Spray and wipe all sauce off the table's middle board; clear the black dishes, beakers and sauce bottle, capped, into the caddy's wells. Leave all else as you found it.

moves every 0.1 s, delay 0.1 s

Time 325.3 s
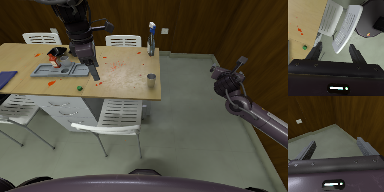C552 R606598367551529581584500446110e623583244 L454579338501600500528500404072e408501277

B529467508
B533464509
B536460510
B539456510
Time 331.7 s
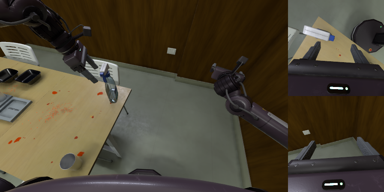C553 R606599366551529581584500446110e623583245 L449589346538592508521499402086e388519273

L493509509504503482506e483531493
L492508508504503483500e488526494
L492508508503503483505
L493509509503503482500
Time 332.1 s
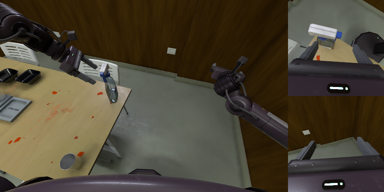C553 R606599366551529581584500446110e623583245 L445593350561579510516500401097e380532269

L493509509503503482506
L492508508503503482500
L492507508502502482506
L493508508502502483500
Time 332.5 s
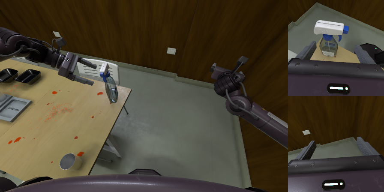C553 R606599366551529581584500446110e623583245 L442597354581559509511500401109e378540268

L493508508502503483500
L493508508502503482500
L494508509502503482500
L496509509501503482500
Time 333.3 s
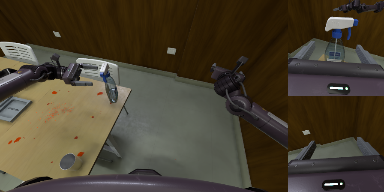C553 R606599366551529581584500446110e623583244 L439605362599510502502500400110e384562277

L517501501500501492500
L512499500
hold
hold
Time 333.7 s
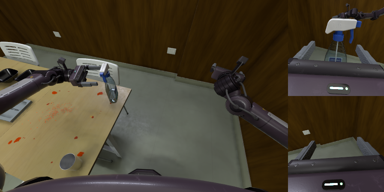C553 R606599366551529581584500446110e623583244 L444606363600500501501500400110e387570280

hold
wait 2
L501499498
L502499498
hold
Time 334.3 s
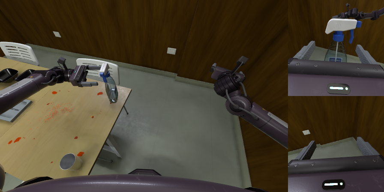C553 R606599366551529581584500446110e623583244 L444606363600500501501500400110e387570280

hold
hold
L510499499
L520499498500501499500
L528499498500502499500
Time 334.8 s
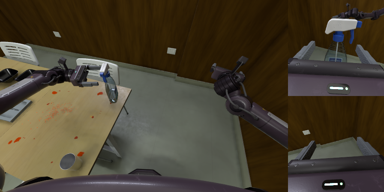C553 R606599366551529581584500446110e623583244 L446606363600500501501500400110e387570280

L530499498500502500500
L526500499
L520499498500501500485
L511498496
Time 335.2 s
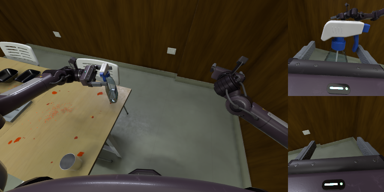C553 R606599366551529581584500446110e623583244 L458606363600500498498500400110e389571281

L503497495501501500474
L499497495
L499497495500500500464
L500498496
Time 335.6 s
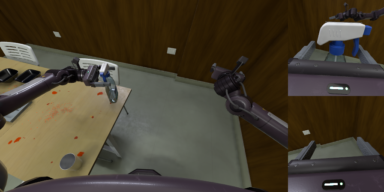C553 R606599366551529581584500446110e623583244 L461605362600499497497500400102e389571281

L500498496
hold
hold
L500499499500500500486
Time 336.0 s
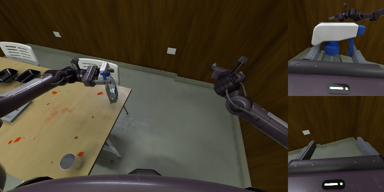C553 R606599366551529581584500446110e623583245 L461605361600499497497500400074e388571280

hold
hold
hold
L500500498500500500497
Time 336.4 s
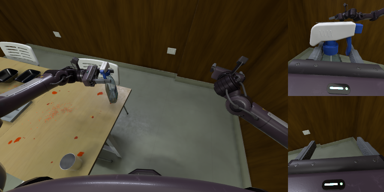C553 R606599366551529581584500446110e623583245 L460605361600499497497500400062e388571280

hold
hold
hold
L500491499
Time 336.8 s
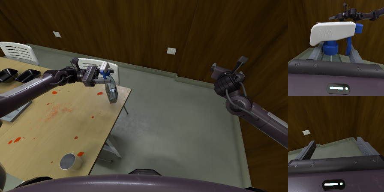C553 R606599366551529581584500446110e623583245 L460605361600499497497501400062e388571280

L500482499
L502475499499499500500
L505473499499498500500
L506475500500498500500
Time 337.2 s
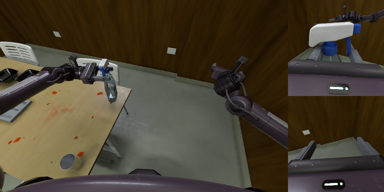C553 R606599366551529581584500446110e623583244 L461599360600500498498500400062e386569278

L507481500500498500500
L504490500
hold
hold
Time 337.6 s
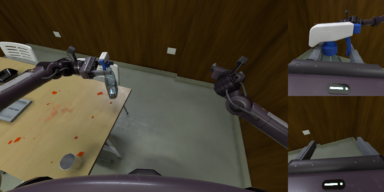C553 R606599366551529581584500446110e623583244 L463591361600500501501499400062e384568277

hold
hold
L501498499 B500500506
B500500516
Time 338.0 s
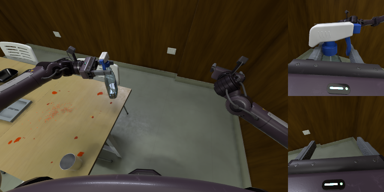C553 R606599366551529581584500446110e623583244 L463591361600500501501499400062e384568277

B500500529
B500500539
B500500549
B500500558
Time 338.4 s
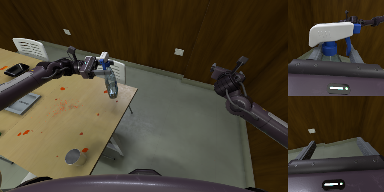C553 R606599366551529581584500446110e623583244 L463591361600500501500499400062e384568277

B500500565
B500500570
L500499498 B500500575
B500500577
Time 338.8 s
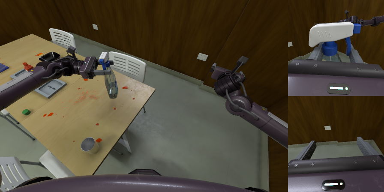C553 R606599366551529581584500446110e623583244 L463591361600500501501499400062e384568277

B500500577
B500500575
B500500572
B500500567
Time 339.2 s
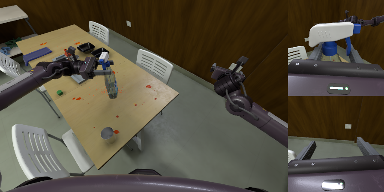C553 R606599366551529581584500446110e623583244 L463591361600500501501499400062e384568276

B500500561
B500500552
B500500543
B500500532
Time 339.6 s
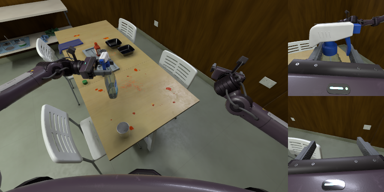C553 R606599366552529581584500446110e623583244 L463591361600500501501499400062e385568277

B500500521
B500500510
hold
hold
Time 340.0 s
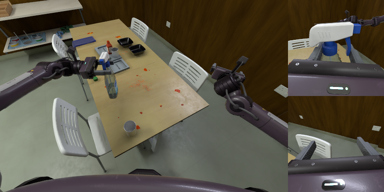C553 R606599366552529581584500446110e623583244 L463591361600500501501499400062e385568277

hold
hold
L489500504501497500500
L478502509502494500500
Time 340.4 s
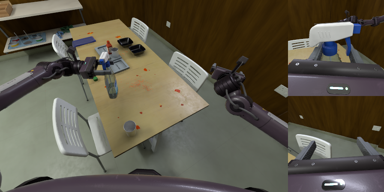C553 R606599366551529581584500446110e623583244 L463591361600500501501499400062e384568277

L473503513503489500500
L475503513505485501500
L477502513506482501500
L479501512506481501500
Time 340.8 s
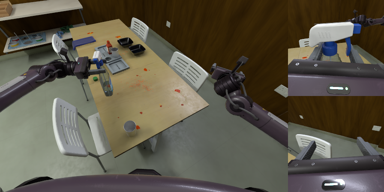C553 R606599366551529581584500446110e623583244 L453593367599500516516504401062e382569272

L479501511505482502500
L479501512505482502500
L479501512505481502500
L478502511505481503500
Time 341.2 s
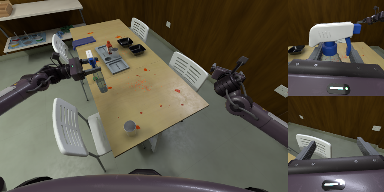C553 R606599366551529581584500446110e623583245 L444594373590500543542513410062e377571263

L477501511505482503500
L478502511504482503500
L478502511504482504500
L478502510504482504500
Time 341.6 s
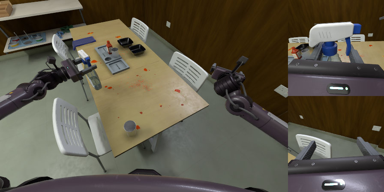C553 R606599366551529581584500446110e623583245 L434595378575500566565521427062e375570256

L477501510504482504500
L477501510503481505500
L477501510503481505500
L477501509503482505500
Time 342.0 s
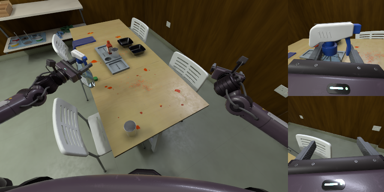C553 R606599366551529581584500446110e623583245 L424596383554500584581529448062e374569253

L477502509503482505500e501501503
L476501509502482506500
L476501509502482506500
L477501508501482505500
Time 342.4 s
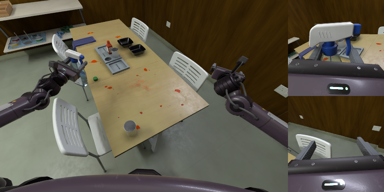C553 R606599366551529581584500446110e623583245 L413598388529500596589537473062e374569253

L477501508501481506500
L476501508501481506500
L476502507500482506500
L476502506499482506500
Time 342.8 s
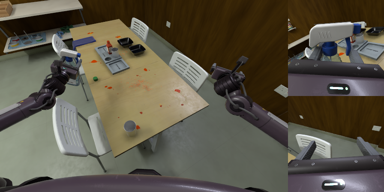C553 R606599366551529581584500446110e623583245 L402599392501500600589545499061e376573256

L476501506499482506500
L477501506499482506500
L477500506499481506500
L477501506498481505500
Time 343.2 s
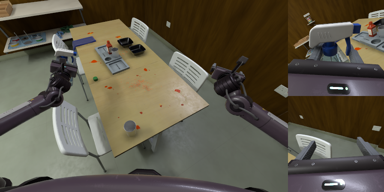C553 R606599366551529581584500446110e623583245 L391600395474500597582553522061e379578261

L477501506498482505500
L477501505498482505500
L477501504497482505500
L477501504496482505500e522506529
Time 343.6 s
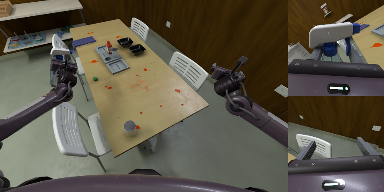C553 R606599366551529581584500446110e623583245 L381601399448500585569559542061e386584269

L477501504496481505500
L477501504496481505500
L476502505496482504500
L474501506496484504500
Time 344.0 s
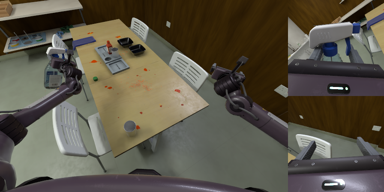C553 R606599366551529581584500446110e623583244 L370603401426501567551566555061e397587280

L475501506497489503500
L478501505498493501500
L486501502
L496499500
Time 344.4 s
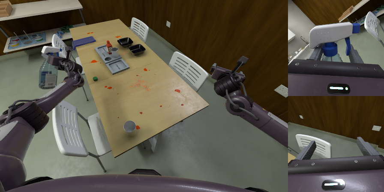C553 R606599366551529581584500446110e623583244 L359604404415500553538571560061e408586290

hold
hold
hold
L500498498499500501500
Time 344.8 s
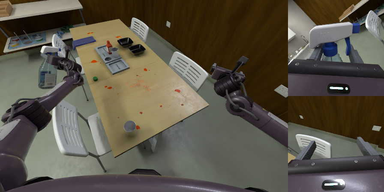C553 R606599366551529581584500446110e623583244 L358604405415500553538570560061e409586291

L500498498499500501490
L500498498500500501490
L500498498500500500490
L501498498500500500490
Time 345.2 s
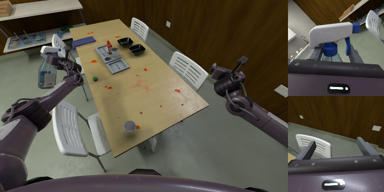C553 R606599366551529581584500446110e623583244 L358604405415500552537571560059e409586291

L500498498499500501490
hold
hold
hold
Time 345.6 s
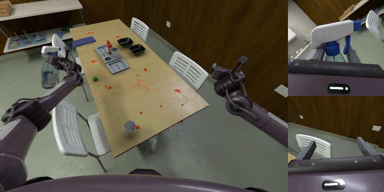C553 R606599366551529581584500446110e623583244 L358604405415500553537571560051e409586291

L501498498
L501498498500500500500
L500499498500500500490
hold
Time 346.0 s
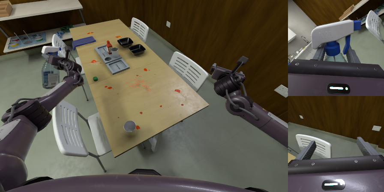C553 R606599366551529581584500446110e623583244 L358604405415500553537571560050e409586291

hold
L501498498
hold
L500493498
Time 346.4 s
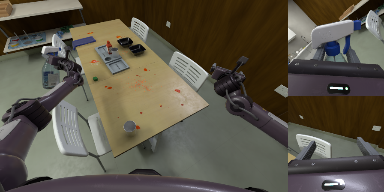C553 R606599366551529581584500446110e623583244 L358604405415500553537571560050e409586291

L501486498
L501481498
L501480497
L500485498
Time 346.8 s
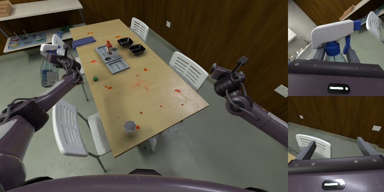C553 R606599366551529581584500446110e623583244 L359600405415500553537571560050e407585290

L501492498
hold
hold
hold
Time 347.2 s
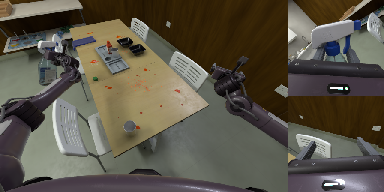C553 R606599366551529581584500446110e623583244 L359596404415500553537571560050e405584290

B500500497
B500500490
L501498499500499500500 B500500478
L501498499 B500500466
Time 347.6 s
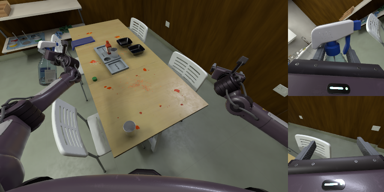C553 R606599366551529581584500446110e624583244 L359597404415500553537571560050e405584290

B500500456
B500500448
B500500440
B500500432
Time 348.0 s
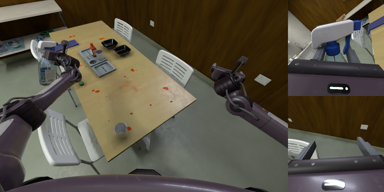C553 R606599366551529581584500446110e623583244 L359597404415500552537571561050e406583290

B500500427
B500500424
B500500423
B500500423
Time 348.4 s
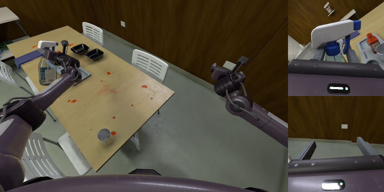C553 R606599366551529581584500446110e623583244 L359597404414500552537571561050e406583290

B500500426
B500500430
B500500435
B500500441
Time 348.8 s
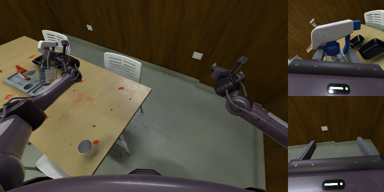C553 R606599366551529581584500446110e623583244 L359596404414500552537571561050e406583290

B500500450
B500500460
B500500471
B500500481
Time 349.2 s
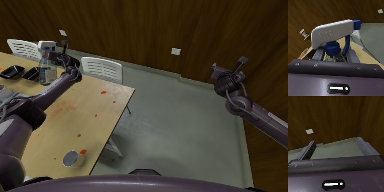C553 R606599366551529581584500446110e623583244 L358596404414500552537571561050e406583290

hold
hold
hold
hold
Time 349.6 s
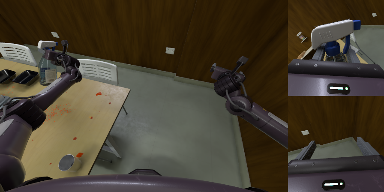C553 R606599366551529581584500446110e623583244 L358596404414500552537571561050e406583290

hold
hold
L512498494500503500500
L523498490501506499500
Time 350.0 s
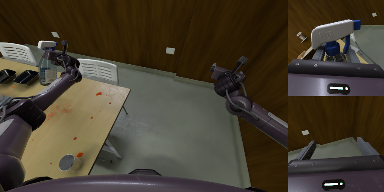C553 R606599366551529581584500446110e623583244 L358597404414500552537571561050e406583290

L527497489503511498500
L528496490504515498500
L526497491504517497500
L524497493504518497500
